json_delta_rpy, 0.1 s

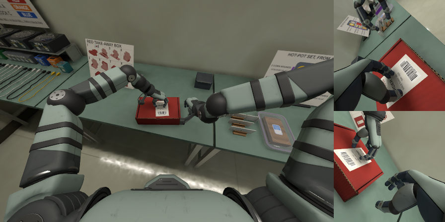R 468 -110 970, 19 2 -98, 97 17 19, 38, tips 12 15 105, 20 65 105, 5 65 105, -8 34 55. L 543 40 916, 0 5 -100, -16 99 5, 37, tips 12 -16 104, 20 -63 106, 5 -68 107, -9 -33 55. Base. Head 0 54. Camera 130 -2 1432, 58 0 -81, 0 -100 0

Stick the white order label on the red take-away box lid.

{"right": {"position": {"x": 3.1, "y": -16.7, "z": 5.3}, "rotation": {"roll": -0.4, "pitch": 2.6, "yaw": 1.9}, "grip": 0.72, "thumb": {"thumb_x": 0.0, "thumb_y": -4.0, "thumb_z": 0.0}, "index": {"index_x": 0.0, "index_y": 3.2, "index_z": 0.0}, "middle": {"middle_x": 0.0, "middle_y": 3.2, "middle_z": 0.0}}, "left": {"position": {"x": -0.4, "y": 0.3, "z": -4.6}, "grip": 0.44, "middle": {"middle_x": 0.0, "middle_y": 1.1, "middle_z": -1.1}}}
